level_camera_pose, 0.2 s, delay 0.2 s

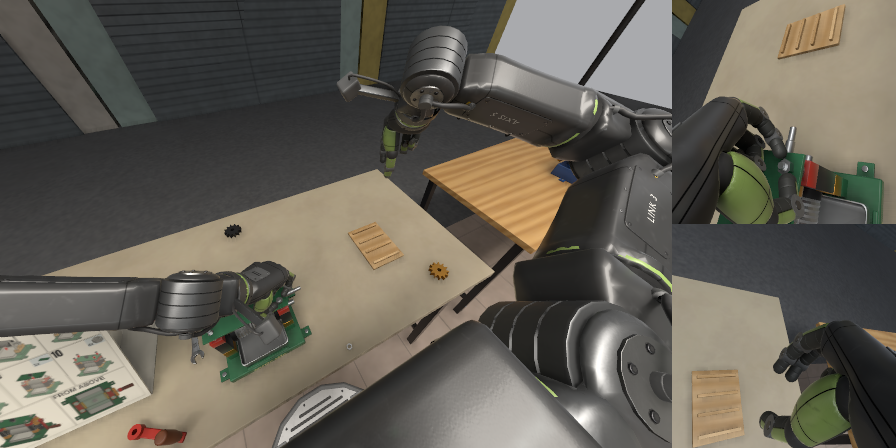R 111 267 423, -1 100 1, 12 0 99, 38, tips 15 21 124, 23 74 125, 6 73 125, -10 40 66, -21 39 59. L -123 469 209, 0 100 -1, -44 0 -90, 8, tips 17 -30 106, 20 -60 107, 7 -45 63, -10 -42 56, -22 -41 51. Base. Head -28 47. Camera 1422, 0 73 68, 100 0 0
R528567356499600501512500599038t500500500i500500500m500500500r500500500l500500500 L469617302500600499456500410008t500500500i500500500m500500500r500500500l500500500 B500500500 E500500

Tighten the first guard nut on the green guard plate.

Rm500501500 L469617302501600499478500403018t500506500i497491500m499501510r500501509l501502508
